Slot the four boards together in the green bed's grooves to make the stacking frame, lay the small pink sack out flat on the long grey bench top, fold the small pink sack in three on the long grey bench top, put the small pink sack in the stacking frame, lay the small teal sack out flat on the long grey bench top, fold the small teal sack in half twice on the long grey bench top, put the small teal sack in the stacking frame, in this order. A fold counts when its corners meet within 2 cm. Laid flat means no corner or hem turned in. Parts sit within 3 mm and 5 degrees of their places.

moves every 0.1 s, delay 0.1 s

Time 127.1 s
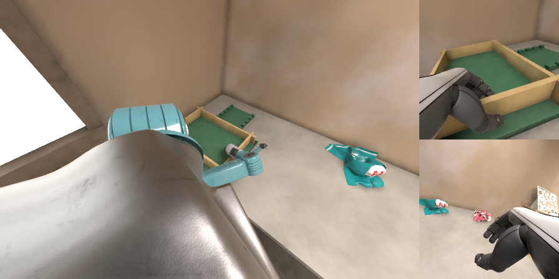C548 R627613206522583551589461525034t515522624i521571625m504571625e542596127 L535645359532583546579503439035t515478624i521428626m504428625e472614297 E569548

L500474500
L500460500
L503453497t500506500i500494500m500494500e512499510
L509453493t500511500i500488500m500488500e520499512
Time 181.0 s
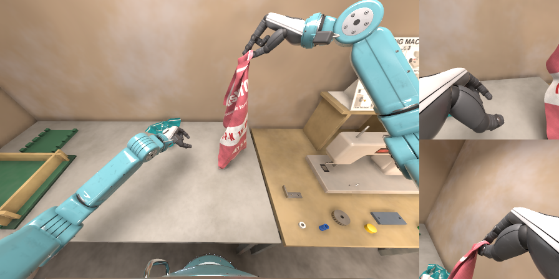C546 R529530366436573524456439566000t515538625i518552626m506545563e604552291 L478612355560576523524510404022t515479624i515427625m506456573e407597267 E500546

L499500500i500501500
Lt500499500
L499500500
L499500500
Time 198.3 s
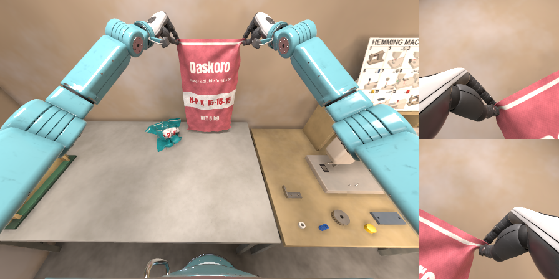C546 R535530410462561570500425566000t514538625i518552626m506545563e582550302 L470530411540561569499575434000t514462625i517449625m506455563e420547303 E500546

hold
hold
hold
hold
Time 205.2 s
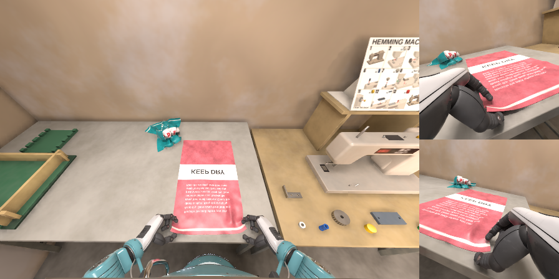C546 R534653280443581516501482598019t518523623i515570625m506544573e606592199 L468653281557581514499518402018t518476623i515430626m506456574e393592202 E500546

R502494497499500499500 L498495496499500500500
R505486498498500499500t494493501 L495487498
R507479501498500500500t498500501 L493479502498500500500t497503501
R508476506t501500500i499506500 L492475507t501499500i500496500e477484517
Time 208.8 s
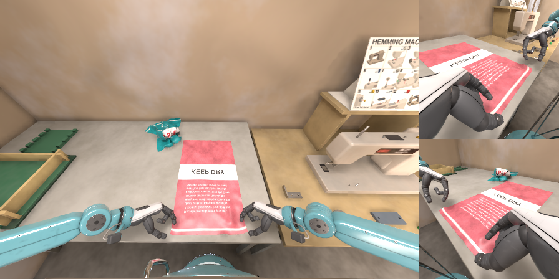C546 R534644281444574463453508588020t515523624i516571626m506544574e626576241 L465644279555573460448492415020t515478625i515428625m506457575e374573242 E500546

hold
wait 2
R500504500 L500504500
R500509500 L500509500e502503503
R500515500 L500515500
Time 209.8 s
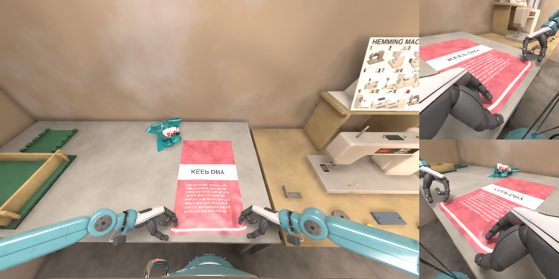C546 R534652281444574463453508588020t515523624i516571626m506544574e624580241 L465652279555573460448492415020t515478625i515428625m506457575e376577242 E500546

R500508499 L500508500
R501506493499499500500i499501500 L498506496499500500500i499499501
R502506486498497501500 L498505490499501499500
R502507477499496503500i498501500 L498506484501502497500i498498501
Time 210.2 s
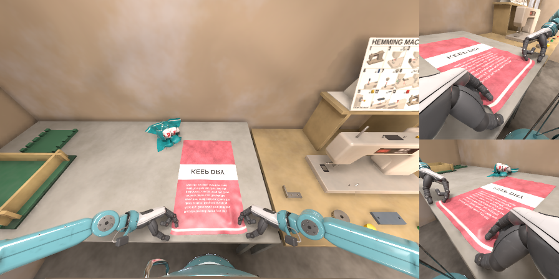C546 R534654282443574464453506588019t515523624i517570625m506544574e623581242 L465654280556573460448493415019t515478625i516431624m506457575e377579242 E500546

R502508474502496506500 L499507480503502495500
R501509478507497507500 L499508483507502493500
R501510485511498508500i498496499 L499509487511501492500
R501510489513499509500i498495499 L499510490513501491500i499503500
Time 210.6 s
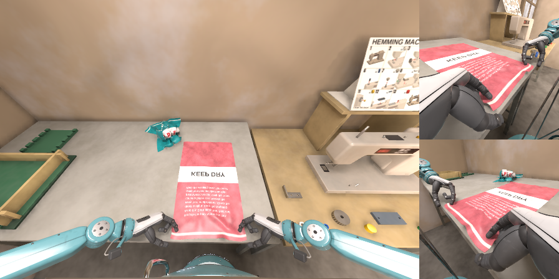C546 R534654274438571466449497586022t515522624i516575626m506544574e624582234 L465654275561571464447503415021t515478625i515426626m506457575e377581234 E500546

R502510490514499509500i499493499 L499510491514501491500i499505500
R502510491514499508500i499492499 L499509491514500491500
R502509493513500508500t500502500i500495500 L499508492513500491500t500496500i500507499
R501507494510500506500t500504500i501490500 L499507494510500494500t500495500i500510499
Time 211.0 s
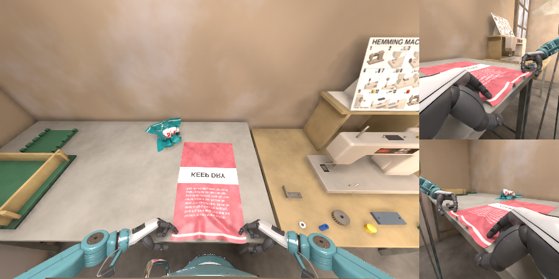C546 R534656272428567481451471582023t515522624i514577625m506544574e615591216 L465656273571567479449529419022t515478625i515424626m506457575e385590218 E500546

R500505495506500503500i501489500 L500505496506501497500t500495500i501505499
R500504496504499501500t500504500i501499499 L500503497504501498500t500497499i501508499m500500499
R500504497503499501500t500499500i500495499 L500503497503500498500t500493498i501513498m500500497
R500503497503500502500t500504499i501491498m500500499 L501503497503500498500t501489497i502517497
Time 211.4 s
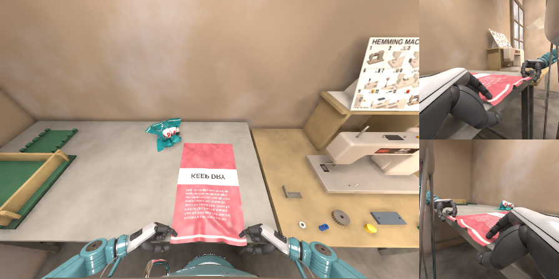C546 R534657271423563489454458578018t515526624i515574626m506544574e608595209 L464657271576563487452542423016t515473625i515426626m506457575e391594212 E500546

R500502498503500502500t500507498i501486498m500500497 L500503497503501498500t501493498i501512497m500500497
R500502498503500502500t499500500i500501500m500500501 L500503497503501498500t501494499i501513497m500500497
R499503497504499502500t499501501i499503500m500500501 L500503498504500498500t500495499i500512497m500500497
R500503497506499503500t500500501e493504499 L500503497506500497500t500496499m500500497
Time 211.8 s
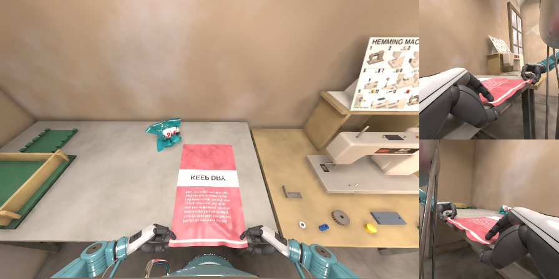C546 R534657270421561492455452576012t515530623i516570625m506544572e605597208 L465657271579561490454548425003t516464622i517434625m506457571e394596211 E500546

R499502498507500504500 L500504496507500496500t499499500i500508498m500500497
R499501498508500505500t500504500 L500504496508500496500t499504501i500503499m500500497
R499501498509500505500 L500504497508501496500i500503500m500499498
R500500498509500505500t500503500 L500503497508501495500t500503501m500499500
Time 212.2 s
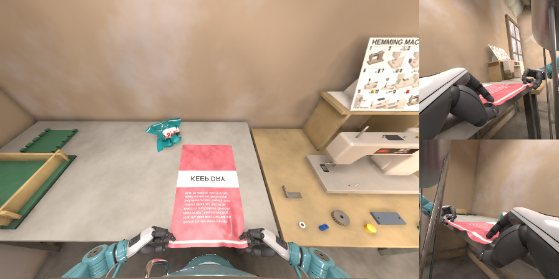C546 R534658269418557498458442570013t515531624i515574625m506544574e601600207 L465658270583556497458559431000t516461622i516438624m507457567e398599209 E500546

R500500498509500505500t500503500 L501502497508500495500t500500501i500505499e515510498
R499500498508500505500t500503500 L501502497508500495500t501498500i501507499
R499499498508500505500t500503500 L501500497508500495500t500496499i501508498m500500499
R499498499508500505500t500503500 L501499498508500496500t500495499i501509498
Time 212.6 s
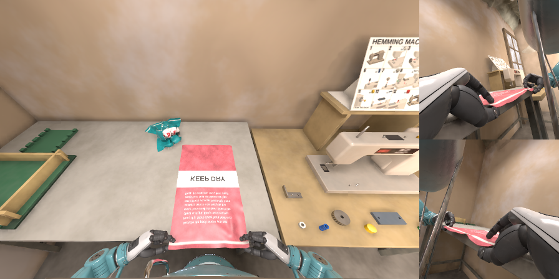C546 R533658269414550505463430561010t515534624i515574625m506544574e597602206 L465658269587549503463570439001t516464623i516438625m507456567e404603208 E500546

R499498499507500505500t500503500 L501499498507500496500t500494499i501508498m500500498
R499498498506499504500t500503500e489505501 L501499498506501496500m500499498
R500499498504499502500t500503500 L500499499504501497500t500500501i500501500
R500500499502500501500t500503500 Li500500501
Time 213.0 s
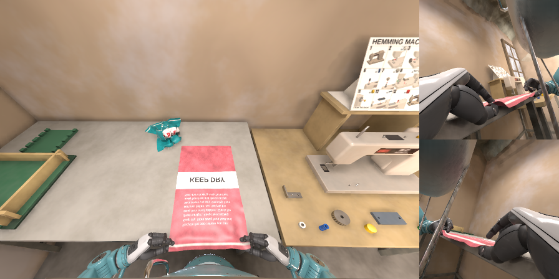C546 R533657268411544510468422554007t515537624i515574625m506544574e592605207 L466657269589544508467577446000t516460622i516445623m507456565e407605209 E500546

Rt500503500 L501499500501500500500
Rt499503500 Lt500499500i500501500m500500501
Rt499503500 L500500499t500498499i500503499
Rt500504500
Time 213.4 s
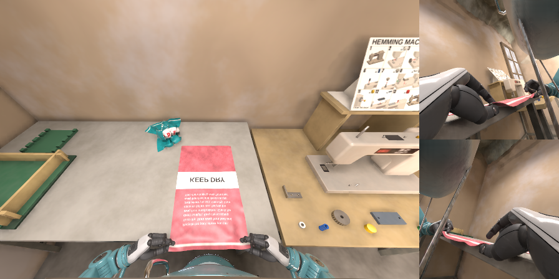C546 R533657268410542511469420552003t515541624i515574625m506544574e591605207 L466657269590542509468580449000t516460623i516444624m507455564e408605210 E500546

Rt500504500
Lt500498500
Rt500503500
Rt500501500i500499500 Lm500501501
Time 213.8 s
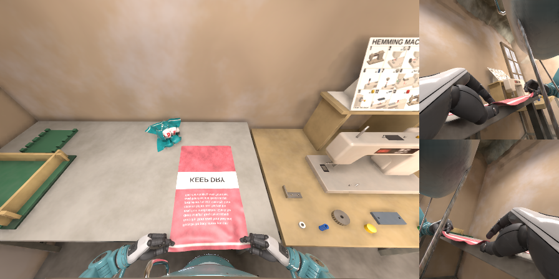C546 R533657268410542511469420552000t515545624i515574625m506544574e591605207 L466657269590542509468580449000t516460623i516445624m507455565e408605209 E500546

Rt501503498i501494499m500500499 Li500502500
Rt500499500i500498500m500500501
Rt500501500i500496500
Rt500499501i500497501m500500501 Li500503499
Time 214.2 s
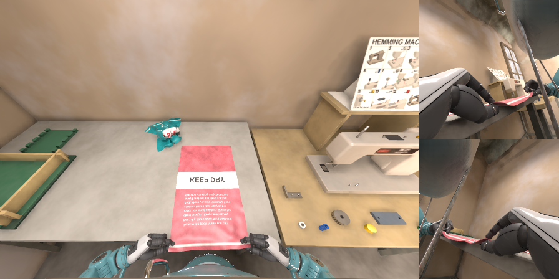C546 R533657268410542511469420552000t515547624i515571625m507544574e591605207 L466657269590542509468580449000t516460623i516445625m507456566e408605209 E500546

Rt500501500 Lt500497499
Ri500496500
Ri500494500
Ri500494500
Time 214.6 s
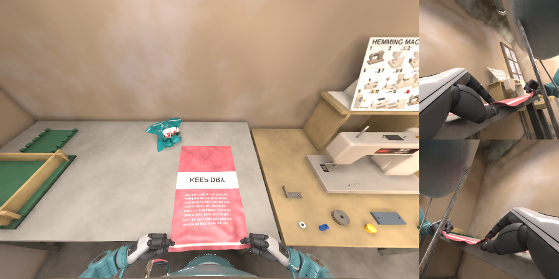C546 R533657268410542511469420552000t515547624i515567626m507544575e591605207 L466657269590542509468580449000t516460623i516445625m507456566e408605209 E500546

Ri500495500
Ri500494500
Ri501494500
Rt500497500i501493499
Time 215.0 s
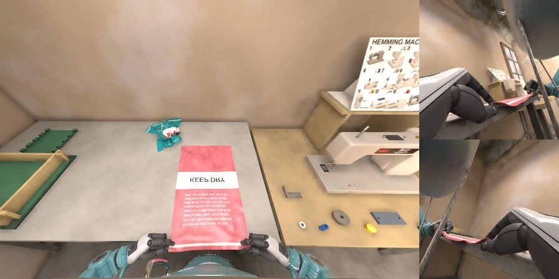C546 R533657268410542511469420552000t515547624i515562626m507544575e591605207 L466657269590542509468580449000t516460623i516445625m507456566e408605209 E500546

Ri501492499
Ri501492499
Rt500499500
Ri501493499
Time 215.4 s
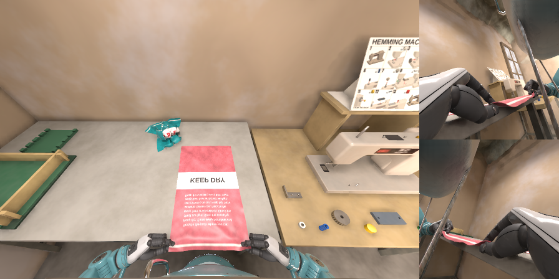C546 R533657268410542511469420552000t515542625i516557626m507544575e591605207 L466657269590542509468580449000t516460623i516445625m507456566e408605209 E500546

Ri501493499
Ri501493498
Ri501492498
Rt500508498i501493498m500500499
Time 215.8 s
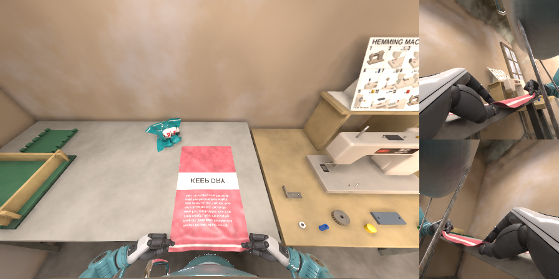C546 R533657268410542511469420552000t516539626i517553626m507544575e591605207 L466657269590542509468580449000t516460623i516445625m507456566e408605209 E500546

Rt501513496i502490497m500500497
Rt501517494i502486495
Rt501516494m500500497
Rm500500497
Rm500500497
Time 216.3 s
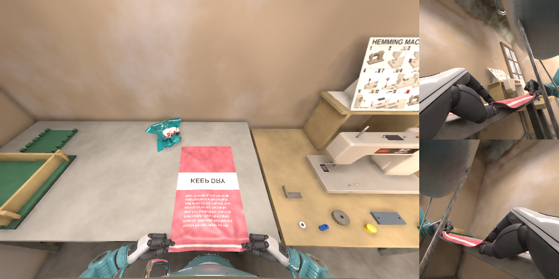C546 R533657268410542511469420552000t515540625i516552626m507544571e591605207 L466657269590542509468580449000t516460623i516445625m507456566e408605209 E500546

Rm500500497
Rm500500497
Rm500500497
Rm500500497
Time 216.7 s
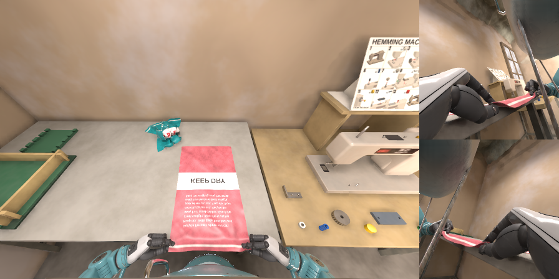C546 R533657268410542511469420552000t515540625i517551626m507544567e591605207 L466657269590542509468580449000t516460623i516445625m507456566e408605209 E500546

Rm500500497
R500498501499500499500m500500497 L500498502499500501500
R499494503496500498500m500501498 L500495503496500502500
R499489506492500495500 L500489506492500505500
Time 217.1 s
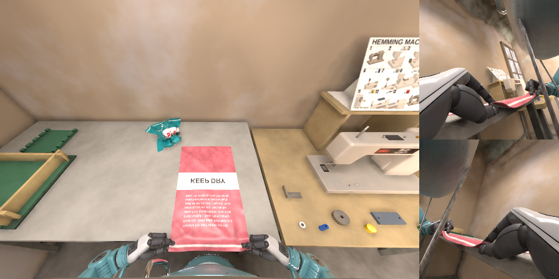C546 R533656268410543511469421552000t515540625i517551626m507544564e592605207 L466656269590543509467579448000t516460623i516445625m507456566e408605209 E500546

R499483509488500493500m500501499 L501483509488500508500
R499479513486500492500 L501479513486500509500
R499478517486501492500 L501478516486499508500t500496499i500504499
R499476525487503492500 L501476525487497508500t500498499i500502499
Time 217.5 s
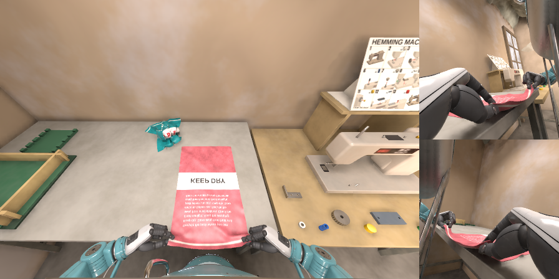C546 R533649273415553502461436566000t515540625i516552626m507545563e600600205 L466649273584554499459564435000t516460623i516445625m507456566e400599207 E500546

R498473535487504491500 L501473535488495509500t500497499i500503499e469482524
R498472543487505491500 L500471543488494509500e466479537
R498471547488506491500 L500472546487494509500t500496499i500504499m500500499e466475547
R498472545490506492500 L499472545489493508500t500494498i501505498m500499499e471473551
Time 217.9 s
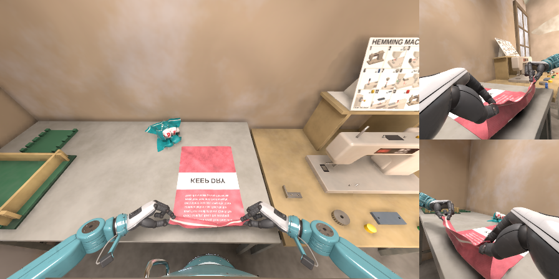C546 R532640285422563495457453577000t515540625i516552626m507545563e613593215 L466640286578562495456548424000t515460623i516445625m507456566e387591217 E500546

R498474541492506494500 L498474541492493507500t500493498i501507498m500499498e477472548
R499477538494507495500e517471551 L498476537495494505500t501492497
R499479534497506496500e510475541 L498479533497494503500t501491497i502509497
R499481529498505498500e506480532 L498482529499494503500t501493498i501507498m500500499
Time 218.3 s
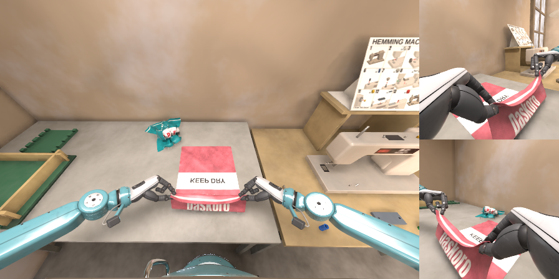C546 R531628304429570494461468586000t516540625i516552626m507545563e624581238 L466628305572570493460533414000t515460623i516446625m507455564e377580237 E500546

R499482527499505498500e501491521 L499483527499495503500t500497499i500502499e496484524
R498480532500506498500 L498480532500494502500m500500501e498486523
R498476538501508498500 L499476538501493501500i500503499e501488524
R499475543502509498500 L498474542502492502500m500501502e505499518
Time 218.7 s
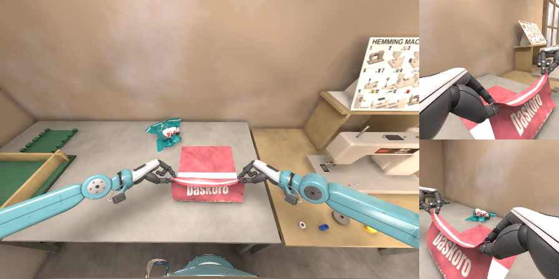C546 R531621315430572498466469589000t516540625i516552626m507545563e624577248 L465621316570572498465531411000t515460623i516445625m507455563e375573248 E500546

R499474545503509498500 L498474544502491502500
R498475546503509497500 L496476545503490503500
R498477547503509497500 L497477547504490503500
R498481548504509497500 L498481548504490503500t501495499i501505499
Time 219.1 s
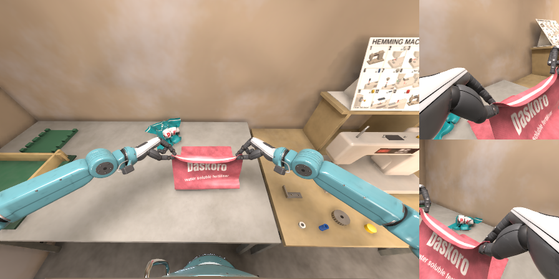C546 R530609337434574511477467592000t516540625i517551626m507545563e617584255 L464609337566574510476533409000t515460623i516446625m507456565e378575256 E500546

R498485549505510496500 L498485549504490504500t501494498i501506498m500499499
R497489550505510496500 L498489550505489504500t501492498i501507498
R497492551506510495500 L499492551506489505500t501491497i502508497m500499498
R497496550507510495500 L500495550506490505500t501490496i502509496
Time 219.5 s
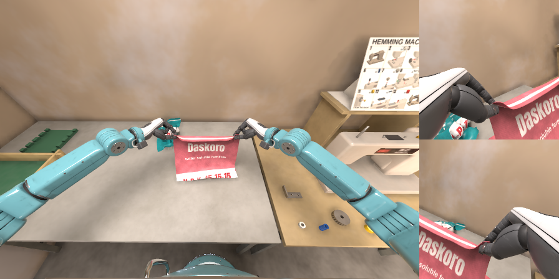C546 R529603359440576524488462592000t516540625i517551626m507545563e606588266 L463603359560576524488538408000t515460624i516446625m507455564e387580265 E500546

R497498549507510495500 L500497549507490505500t501489496i502510496
R497499543506509495500 L500499543506491505500
R498499536505507496500 L500500535505492504500
R499500525504505497500 L500500525504494503500
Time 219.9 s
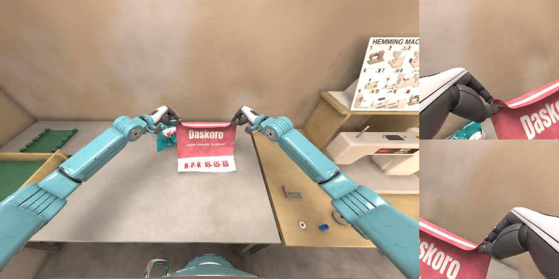C546 R528602379449578538497455589000t516540625i517551626m507545563e592590277 L463602379551578537497545411000t516459623i517446625m507455563e400584276 E500546

R499500516502504498500 L500500516503496502500
R499500508 L499499508t500493498i500507498
R500500503501501499500 L499500503t500496499i500504499
R500500500 L500501500i500503499m500500501
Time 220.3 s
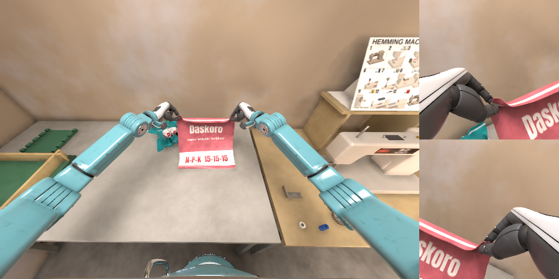C546 R528602385453578541500453588000t516540625i517551626m507545563e586589281 L463602385547577542500548412000t515459624i517446625m507455563e406585280 E500546

Lm500501502
hold
hold
Lm500500501
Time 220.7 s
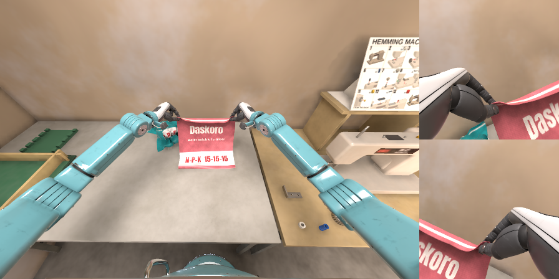C546 R528602385453578542500452588000t516540625i517551626m507545563e586589281 L463602385547577542500548412000t515459624i516446625m507456565e406585280 E500546

hold
hold
hold
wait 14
R500506502501501500500 L500505503501499501500
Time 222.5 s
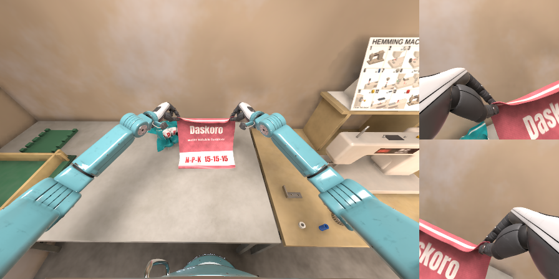C546 R528602385453578542500452588000t516540625i517551626m507545563e586589281 L463602385547577542500548412000t515459624i516446625m507456566e406585280 E500546

R500513505502501499500 L500512505502499502500
R499522509503502497500 L501522509503498503500
R499529512504503496500 L500529512504498504500
R498533513505503496500 L500533513505497505500i501505499
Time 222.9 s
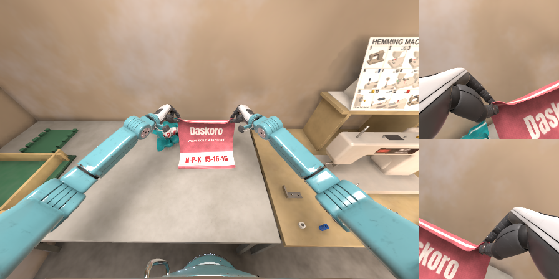C546 R528606387455577544500450587000t516540625i517551626m507545563e583591281 L463605387545577544500550413000t515459624i516446625m507456566e409587280 E500546

R499534510505502496500 L500534510505497504500i500504499
R500533497502501497500 L501534497502498502500t501495498i501505498
R500532483499501499500 L501532484499500501500t500496499m500500499
R501527473499500501500 L500528473498501499500i501504499
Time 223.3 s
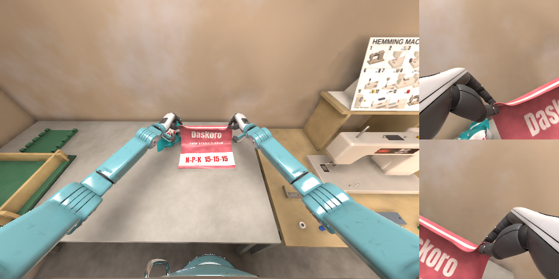C546 R528619391461577550500445584000t516540625i517551626m507545563e576594280 L463619391539577551500555416000t515459624i516446625m507456566e417592279 E500546

R501524468499498502500 L500524467499501498500m499500500
R502522466501498503500 L500522465501501497500
R502522465502498503500 L501521465502501497500
R502521466502498503500 L501521465503502497500t501494498i501505498
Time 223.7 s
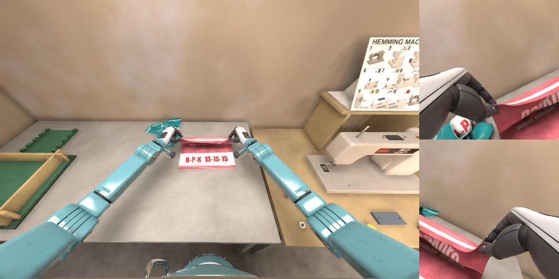C546 R528632378458577549499446584000t516540625i517551626m507545563e579602268 L463632377541577549500554416000t515459624i517446625m506456565e415600268 E500546

R502519467503497503500 L501520466503502497500t500495499
R501518470504497503500 L501519469504502497500i500504499
R501516473505498503500 L501517472505501498500
R501516475506499502500 L501516474506501498500t501496499
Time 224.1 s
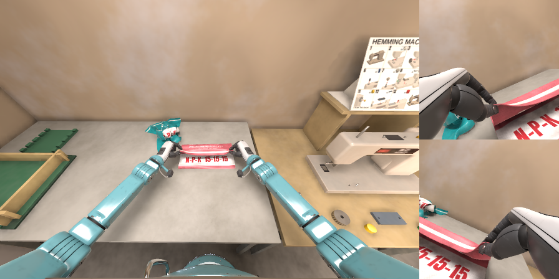C546 R529640364453573551499442582000t516540625i517551626m507545563e582608255 L463640363546572552501558418000t515459624i517446625m506456566e414607254 E500546

R501516477506499502500 L501515476506501498500t501495498i501506498
R501516484504499501500 L500515483504501499500
R500514491 L500515491502500500500
R500511496 L501511497
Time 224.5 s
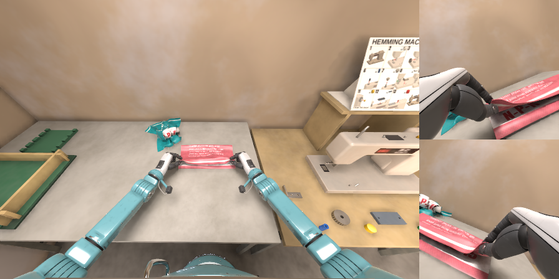C546 R529646355451567555499436577000t516540625i517551625m507545563e581611247 L464646354548567556501564423000t515459624i517447625m506456566e416610245 E500546

R500507499 L501507499
hold
R499501500 L500501500
hold
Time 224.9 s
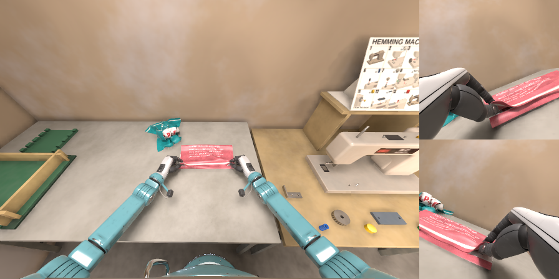C546 R529650354451567555499436577000t516540625i517551625m507545563e580611246 L464650353548567557501564424000t515459624i517447625m506456566e417611244 E500546

R500500500
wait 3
R500500500501500500500
hold
hold
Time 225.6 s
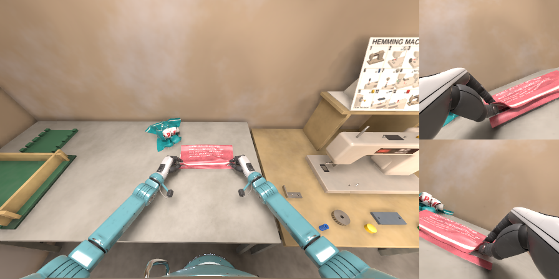C546 R529650354451567555499436577000t516540625i517551625m507545563e580611246 L464650353548567557501564423000t515459624i517447625m506456566e417610244 E500546

hold
hold
hold
hold
hold
hold
hold
Lt501495499
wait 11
R500500499
R500501498500501500500 L500501500500501500500
R500501497
R499502496500502500500 L500502499500502500500
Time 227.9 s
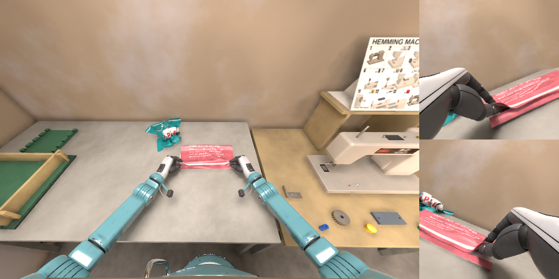C546 R529650353451567556499435576000t516540625i517551625m507545563e579612246 L464650353548567557501564423000t515459624i517447625m506456566e417610245 E500546

R499502496
R499501497t501515495 L500501500500501500500
Rt500509497i501494498m500499503 L500500501t501499499i500501499m500500502
Rt500497499i500505500m500499506 Lt500507500i499494500
